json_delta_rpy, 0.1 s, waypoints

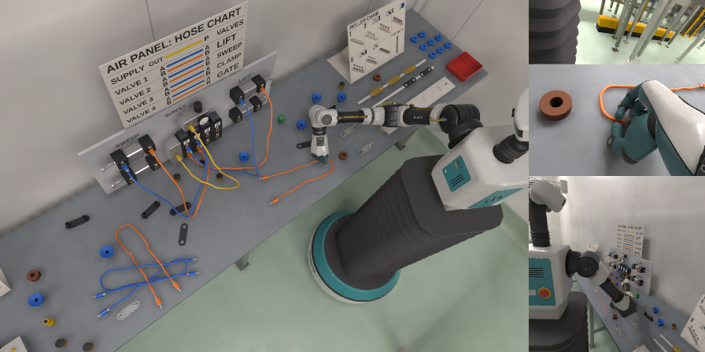R 322 -331 862, -26 9 -96, 20 98 4, 0, tips 17 36 105, 19 57 106, 7 43 70, -10 41 61, -21 40 54. Base. Camera 889 374 2301, -17 -40 -90, -98 17 11

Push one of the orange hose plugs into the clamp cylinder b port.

{"arm": {"position": {"x": -0.6, "y": 0.1, "z": 1.0}, "rotation": {"roll": -0.6, "pitch": -0.2, "yaw": -0.2}, "grip": 0.16, "thumb": {"thumb_x": -0.1, "thumb_y": -10.1, "thumb_z": 2.1}, "index": {"index_x": -2.1, "index_y": 11.6, "index_z": 1.4}, "middle": {"middle_x": 0.0, "middle_y": 0.3, "middle_z": 4.1}, "ring": {"ring_x": 0.0, "ring_y": -0.7, "ring_z": 5.0}, "little": {"little_x": 0.2, "little_y": -0.5, "little_z": 4.9}}, "base": {"forward": 0.1, "left": 0.1, "turn_left": 0.0}}
